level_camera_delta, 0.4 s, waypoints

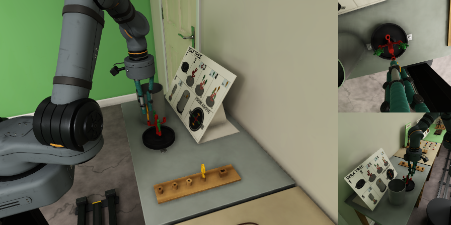R -121 449 736, -1 100 -1, 71 0 -70, 17. Base. Camera 1389, -4 54 84, 100 7 0

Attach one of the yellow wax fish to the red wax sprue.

R500510500500500500494 B500500500
